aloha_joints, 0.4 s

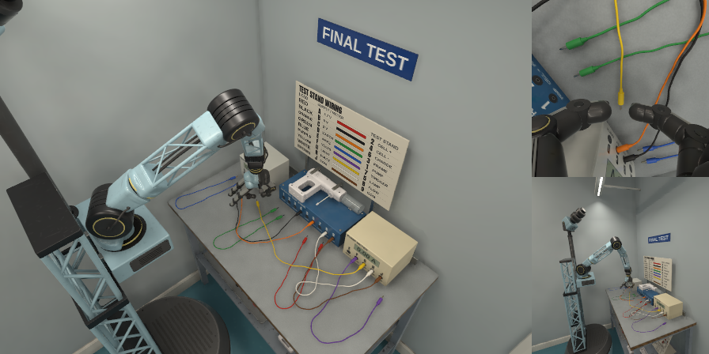R joints 30 53 38 115 -61 32 -98, 648 13 99, 3 3 -100, -86 52 -1, 20, tips 0 -23 158, 30 124 157, 0 20 160, -30 124 157. Torso joints 630. Camera -34 -911 1326, 45 56 -69, 76 -65 -4
[0.524, 0.922, 0.663, 2.011, -1.059, 0.560, -1.710, 0.13, 0.000, -0.023, 0.158, 0.030, 0.124, 0.157, 0.000, 0.020, 0.160, -0.030, 0.124, 0.157, 0.630]

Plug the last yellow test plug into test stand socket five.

[0.511, 0.928, 0.673, 2.010, -1.052, 0.568, -1.718, 0.13, 0.000, -0.022, 0.158, 0.030, 0.124, 0.157, 0.000, 0.021, 0.160, -0.030, 0.125, 0.157, 0.630]
